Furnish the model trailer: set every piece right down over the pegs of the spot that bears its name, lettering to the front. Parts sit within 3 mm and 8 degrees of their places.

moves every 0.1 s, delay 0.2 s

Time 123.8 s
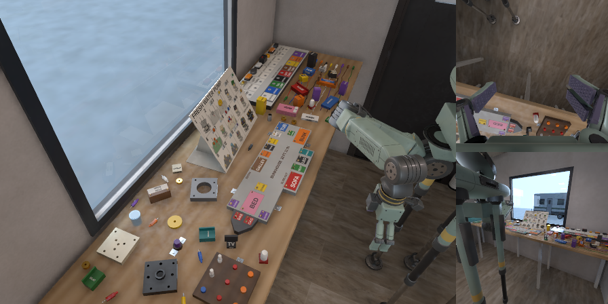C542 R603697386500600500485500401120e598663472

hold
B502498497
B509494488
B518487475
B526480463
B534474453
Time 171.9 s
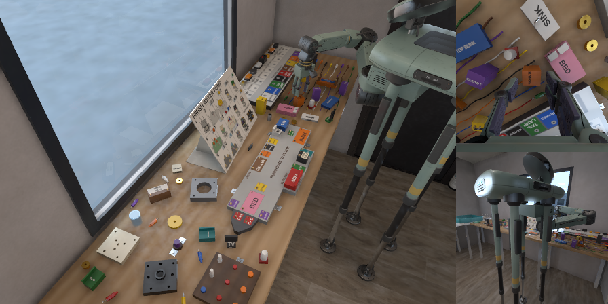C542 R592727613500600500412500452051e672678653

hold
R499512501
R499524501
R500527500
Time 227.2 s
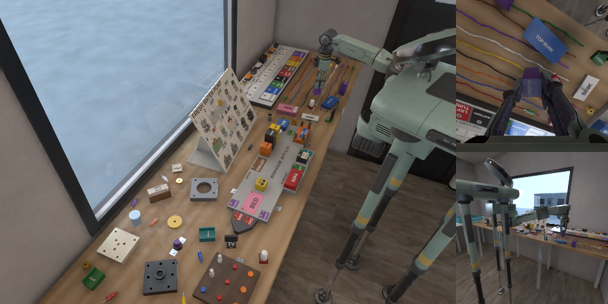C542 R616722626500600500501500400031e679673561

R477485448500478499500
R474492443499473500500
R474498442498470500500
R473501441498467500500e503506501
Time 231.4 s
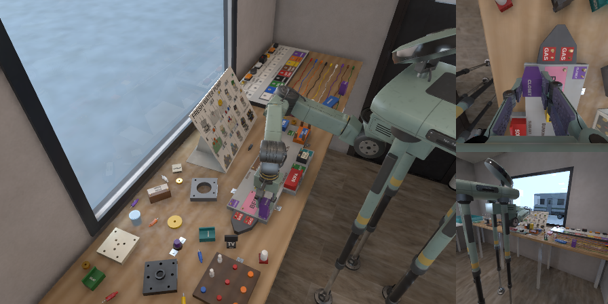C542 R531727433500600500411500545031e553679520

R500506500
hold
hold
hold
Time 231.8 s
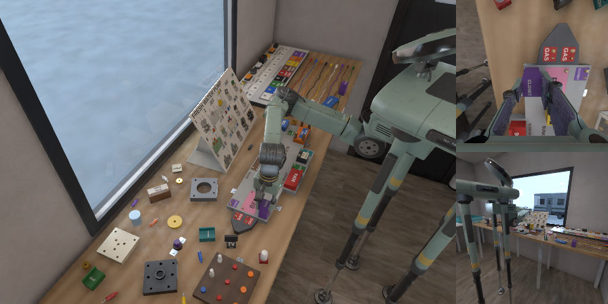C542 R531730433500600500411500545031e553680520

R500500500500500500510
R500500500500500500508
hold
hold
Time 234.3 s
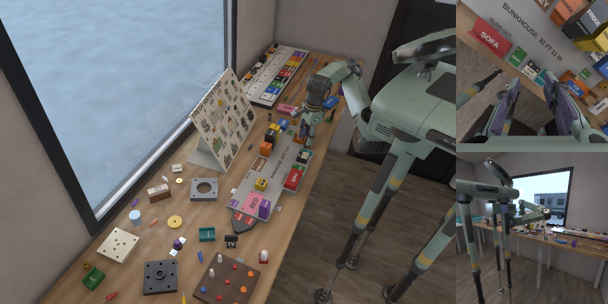C542 R580714508499600499481501598045e630679575

R536501555501523499500e600481463
R536500554501522499500e592475451
R536500555501522500500e576476445
R536501554501520500500e557480447
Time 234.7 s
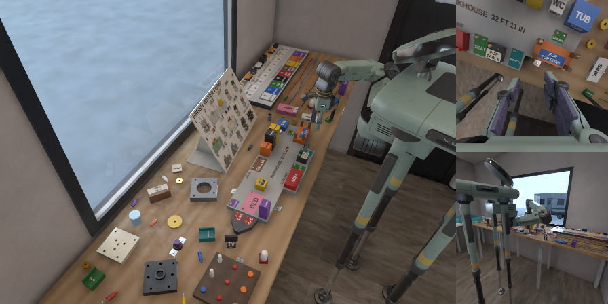C542 R595714532500600499515501599045e670681568

R537501556501519500500e542493458
R536502556501518500500e529501470
R535504555500516500500e521494472
R534508552501514499500e516497479
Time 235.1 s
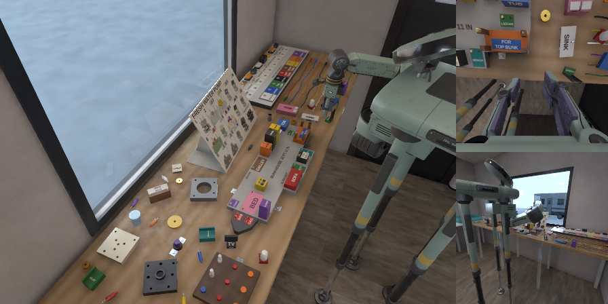C542 R611714556499600500543501590045e697674547

R531513548501511499500e510506490
R521518533501507500500
R509520517
R503514507
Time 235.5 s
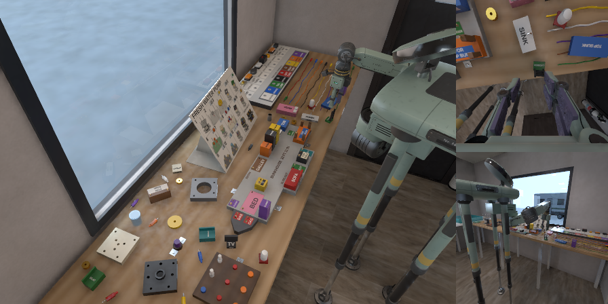C542 R624719577500600499560501580045e704674539

R500505502
hold
hold
hold
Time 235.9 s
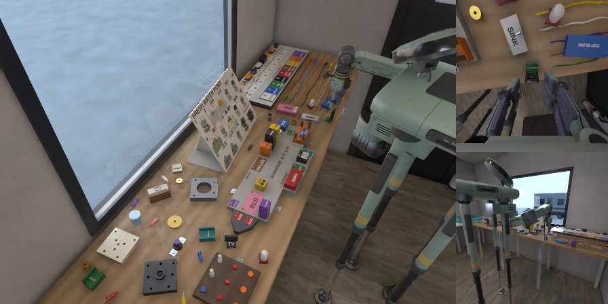C542 R626723580500600500561500579045e705678539

R499514500500501500500
R499529500500502500500
R499538500
R500538501
R500534500
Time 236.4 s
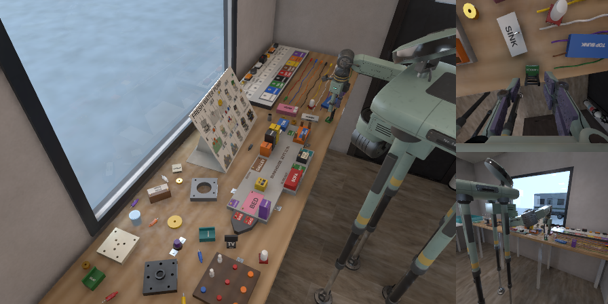C542 R626729580500600500562500579045e706680539

R500527500
R500515500
R500505500
hold
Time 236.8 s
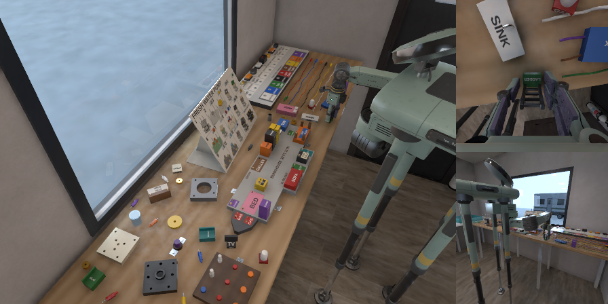C542 R625744580500600500562500578045e707687540

R500500500500500500482
hold
hold
hold
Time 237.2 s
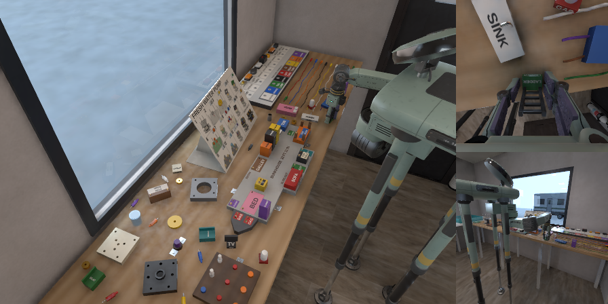C542 R625745580500600500562500578044e707688540

hold
hold
hold
hold
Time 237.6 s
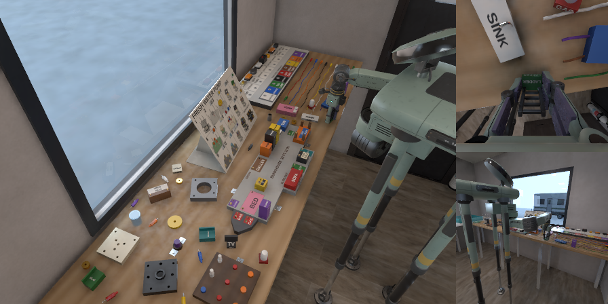C542 R625745580500600500562500578035e707688540

R500486500
R500472500
R499462499500499500500
R495459497500495500500
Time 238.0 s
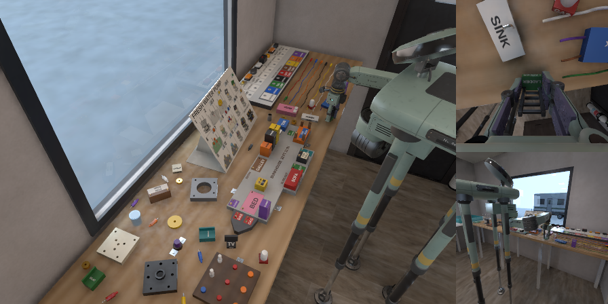C542 R625741580500600500562500578035e707687540

R485466492500482500500
R476478487500469500500
R473489486499462499500e484496519
R475495486499459499500e484492516
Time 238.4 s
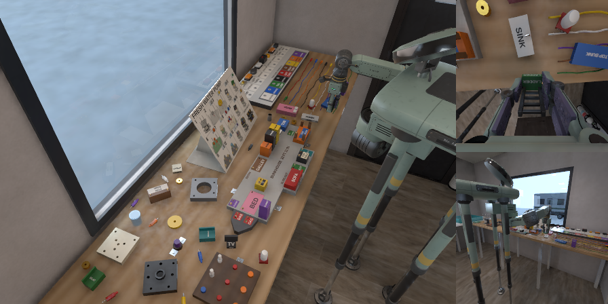C542 R621726577499600501546500589035e704679541

R476498487500457500500e486497515
R478499488500457501500
R479499489499458501500e486506516
R480499490499458500500e486495512
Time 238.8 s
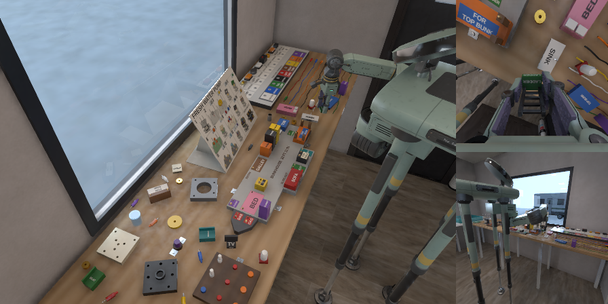C542 R610724571500600500486500599035e697677548

R480499489500457500500e485497513
R481499489500457500500e485502514
R481499490500458500500e485496511
R481499490500458500500e484496511
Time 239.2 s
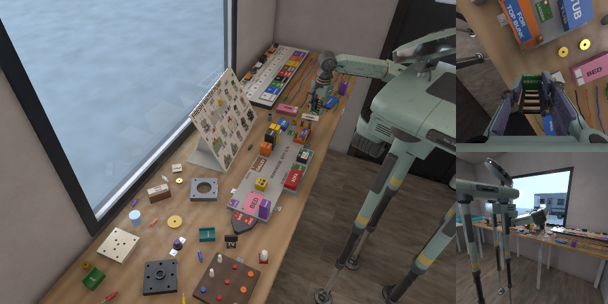C542 R602723566500600500430500571035e691678554

R481499490500457501500
R481499490499457501500e482502513
R481499490500458500500e481494510
R479499489500457500500e478499513
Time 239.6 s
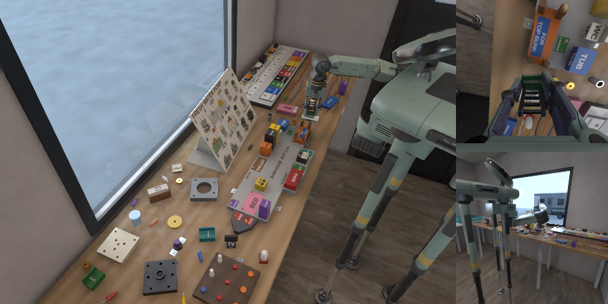C542 R594723562500600500401500516035e684678560

R478499488500457500500e475507516
R478499488500458500500e477496511
R476502487500458500500e475494510
R475507486500460501500e472505513
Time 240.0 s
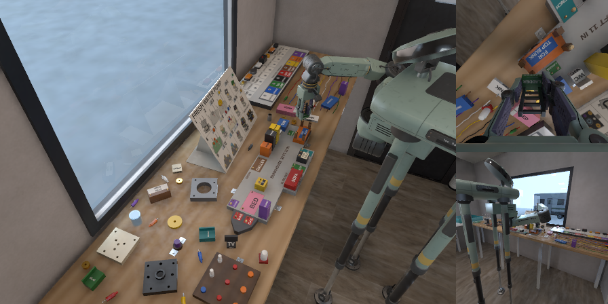C542 R584722557500600500412500453035e674678566

R476519487500467501500
R481529490500476500500
R489532493500486500500
R496527497
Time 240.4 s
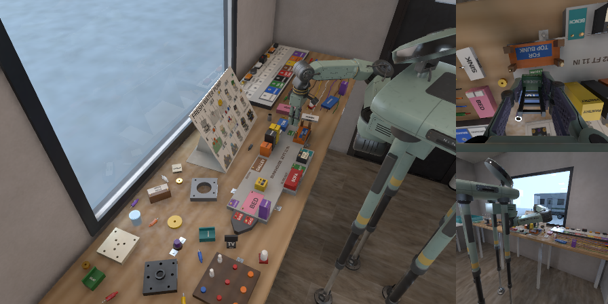C542 R574728551500600500448500414035e662679571

R500515500
hold
hold
hold
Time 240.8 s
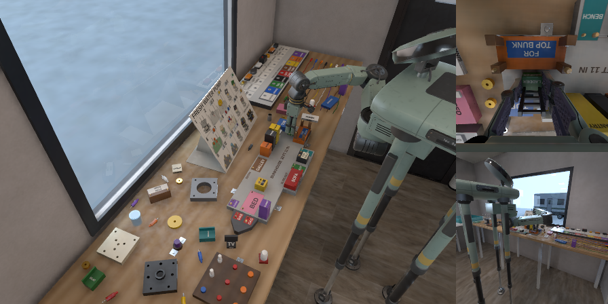C542 R573737550500600500455500410035e659685573

R500500500
R500502500
R499503501
R499504501
R500505500
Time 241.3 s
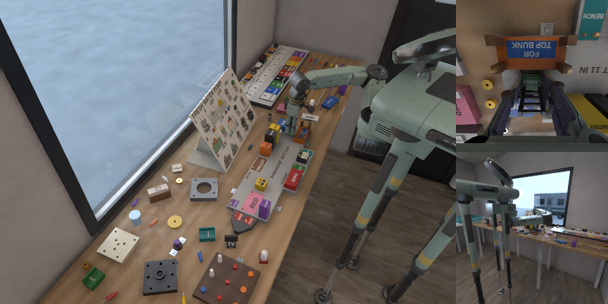C542 R573738550500600500455500411035e659686573

R500506500
R500506500
hold
hold
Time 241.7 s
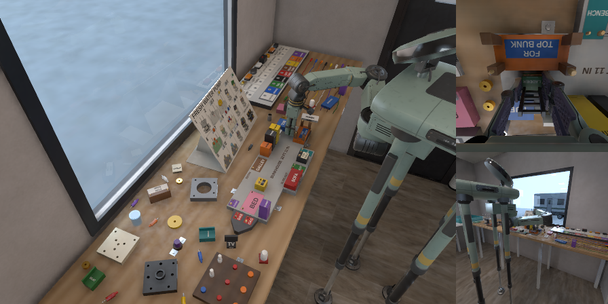C542 R572740550500600500455500411035e659687574

R500500500500500500510
R500500500500500500508
hold
hold
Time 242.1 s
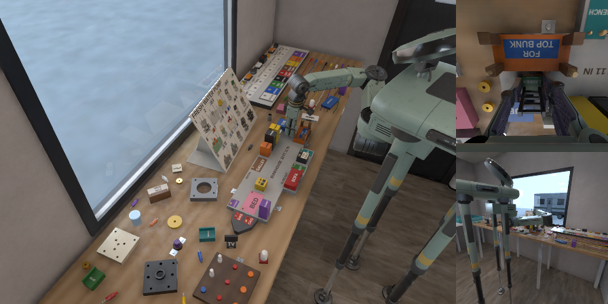C542 R572740550500600500455500411036e659687574

hold
hold
R500487500
R500471500
R500458500
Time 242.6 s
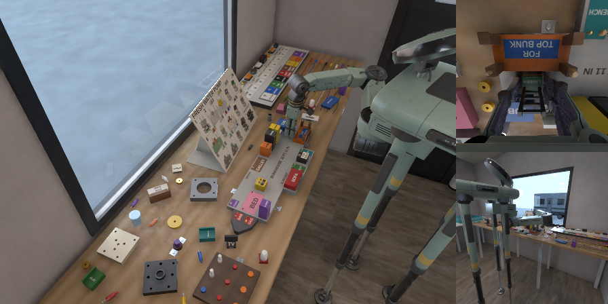C542 R572740550500600500455500411043e659687574

R501452501500501500496
R507456511500507500500
R514470522500515500500
R521484533499527500500
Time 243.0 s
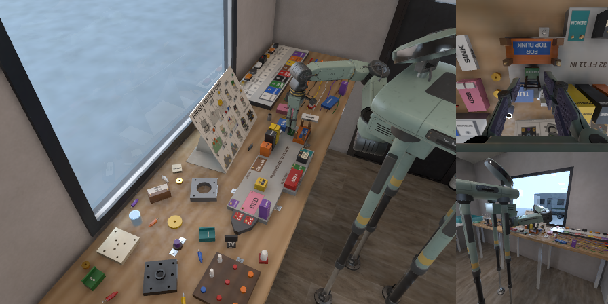C542 R572724550500600500455500411042e659679572

R525494541500537499500e529490485
R526500541500542499500e528489484
R524503537500542500500e524491485
R523504537500543500500
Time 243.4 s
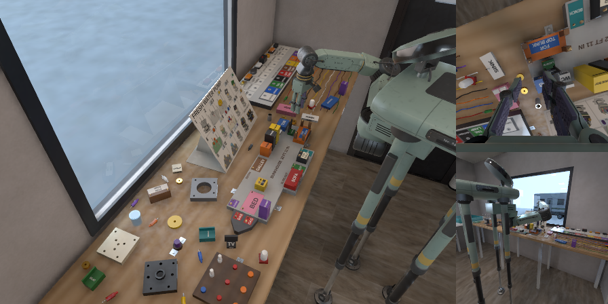C542 R581715564500600500425500434039e669675567

R521504535501542500500
R522504535501543499500
R522504535501543500500
R523505536500543500500
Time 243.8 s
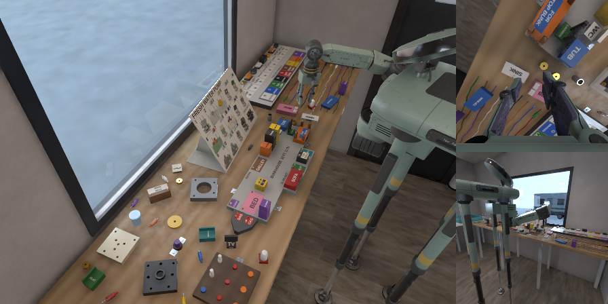C542 R590717580500600499400500492039e677671561

R525507539500542500500
R526513542501540500500
R525519540501533500500
R517522527501521500500
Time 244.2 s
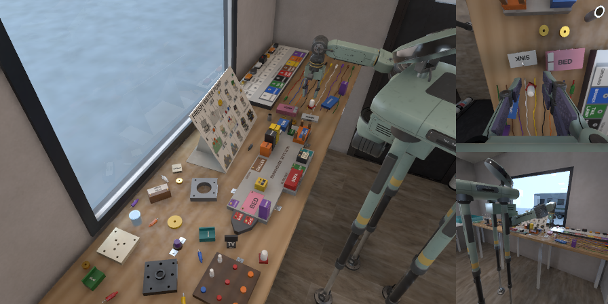C542 R600719596500600499416500554039e682669558

R509522514500510500500
R502514504
R500505501501500499500
hold
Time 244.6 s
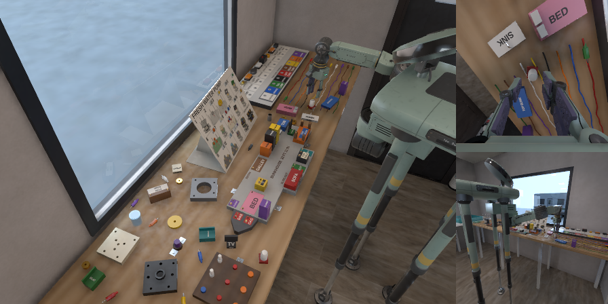C542 R608728608499600499439500580039e683672558

hold
R501510500500499500500
R501521500500498501500
R500528499
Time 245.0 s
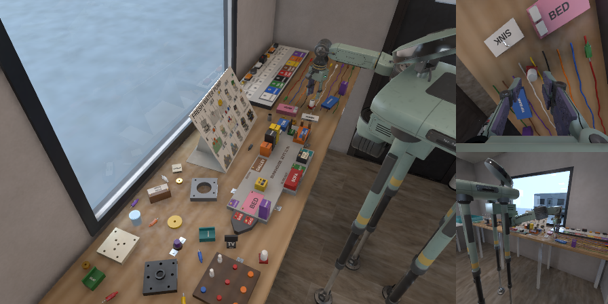C542 R608729609500600500440500580039e683672558

R500529500500499500500e502510502
R500526500
R500519500
R500511500
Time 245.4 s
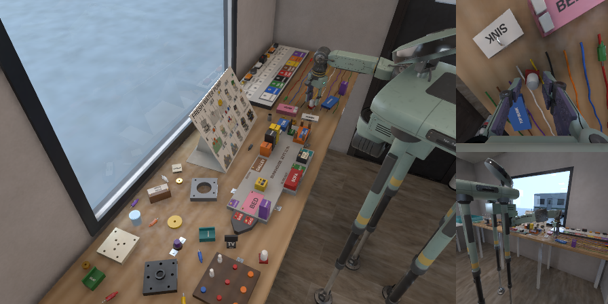C542 R608740609500600500438500579039e684677559

hold
hold
R500499500500500500482
hold
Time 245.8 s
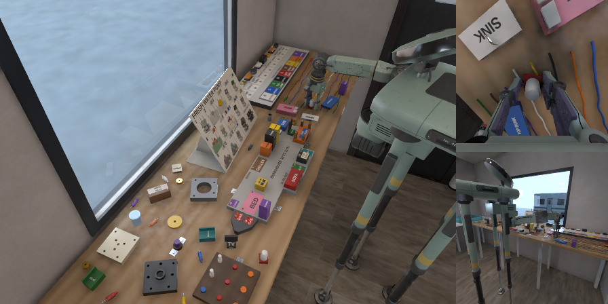C542 R608745609500600500438500578039e684679560

hold
hold
hold
hold
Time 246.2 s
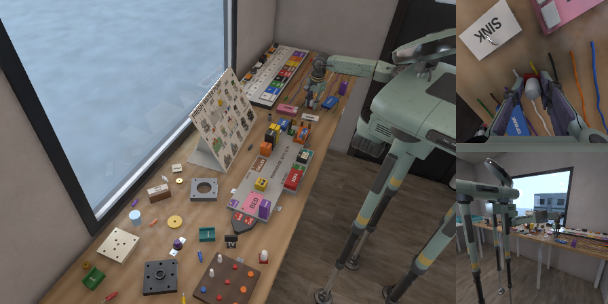C542 R608745609500600500438500578030e684679560

hold
hold
R500487500
R500473499
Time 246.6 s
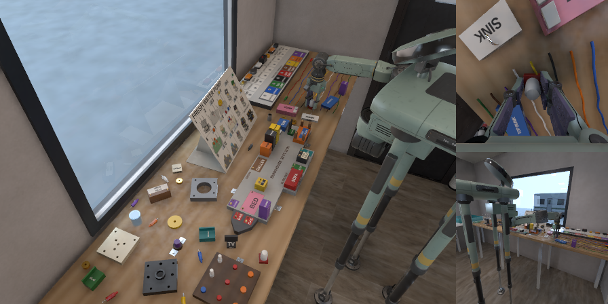C542 R608745609500600500438500578030e684679560

R499463497
R495460492
R487465476500499500500
R479475460500498500500
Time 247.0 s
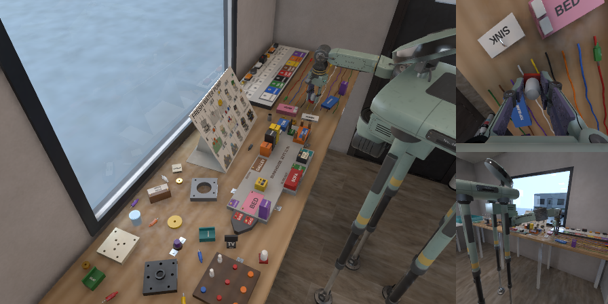C542 R608733608500600500438500578030e684675559

R474483450500497500500e498499501
R472488445499497500500e495503505
R471492443499497500500
R471494444499497500500
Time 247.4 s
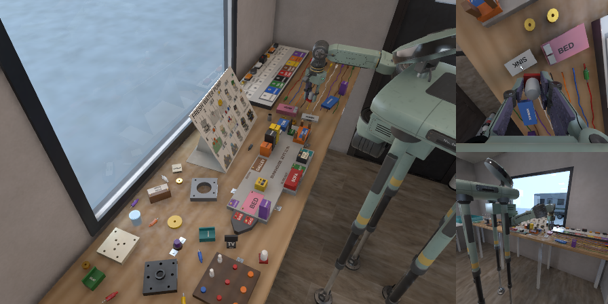C542 R599723590500600501435499576030e683669557

R470494443499496500500e481503514
R470494444499496500500e476504517
R470494444499496500500e472494513
R470494443499496500500e464499517
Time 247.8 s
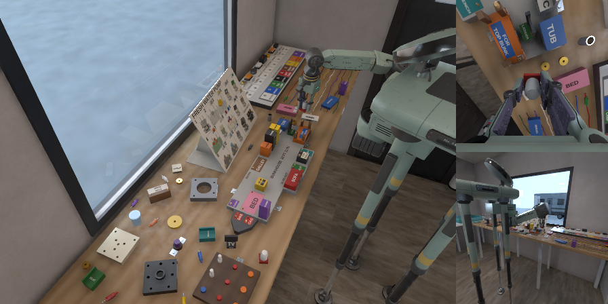C542 R587720566500600501431499573030e678668560

R471494444499495501500e460500517
R470495444499495501500e453500517
R470494443499495500500e445498514
R470494443499495500500e439500512
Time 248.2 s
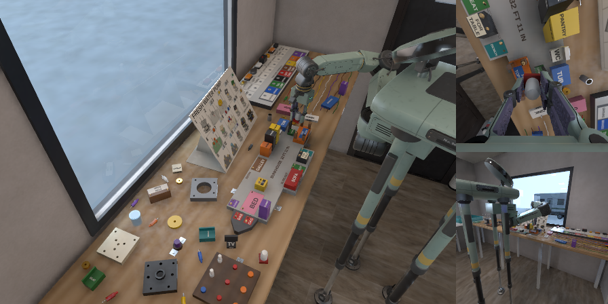C542 R574717541500600501427499568030e663666566

R470494443499495500500e435498507
R470494443499495501500e431500502
R470494444499496501500e430499495
R470494445499496500500e430499488
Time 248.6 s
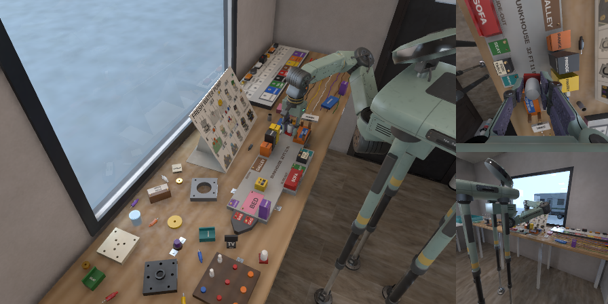C542 R562714516500600501422500562030e637665570

R470494444499495500500e430500481
R470494443499495501500e434498474
R471494444499496501500e436502470
R471494444499496501500e440500464
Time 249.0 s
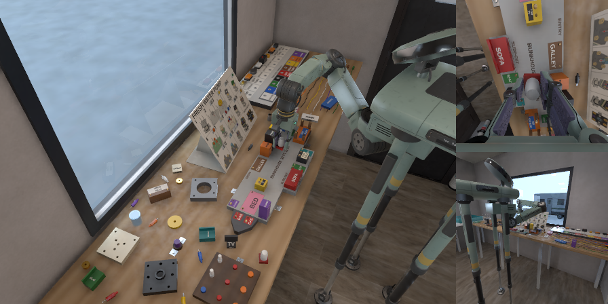C542 R550712491501600500418500557030e606664565

R470495444500496501500e449494459
R470494445500496501500e451500455
R469494443499496501500e450507451
R469497444499496501500e458505450
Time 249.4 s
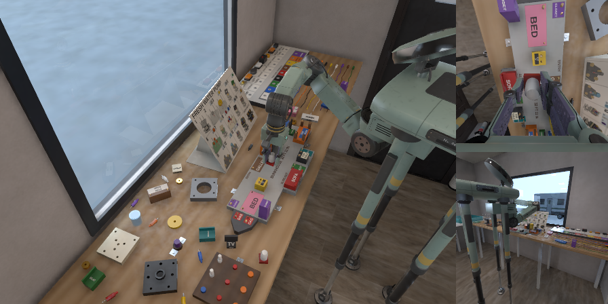C542 R538709467501600500414500552030e580662549

R471503445500497501500e466502449
R471510445499497501500
R474525452499497501500
R478539461
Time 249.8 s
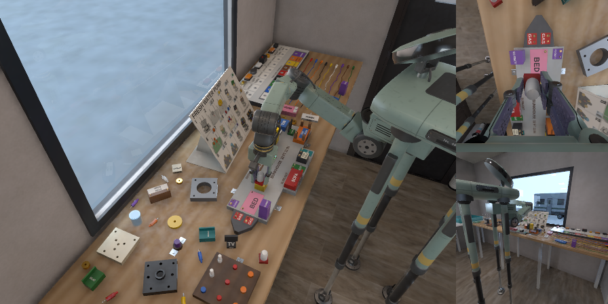C542 R525709442501600501412501547030e562664526

R484549475
R491552487
R496544495
R498530499
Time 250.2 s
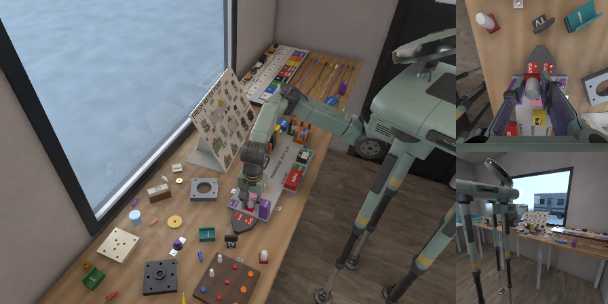C542 R518726427501600500411501545030e552671510

R499516501
hold
hold
hold
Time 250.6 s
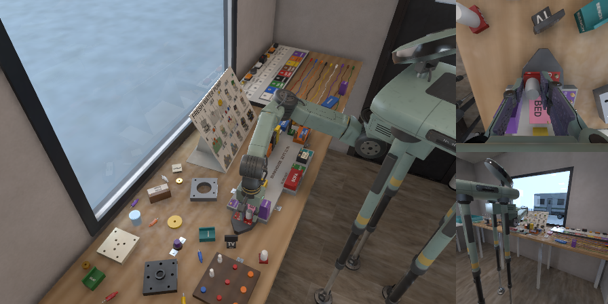C542 R517737426500600500411500545030e550677510

R500500500500499500500
R500502501
R500505502
R500506501
R500506500
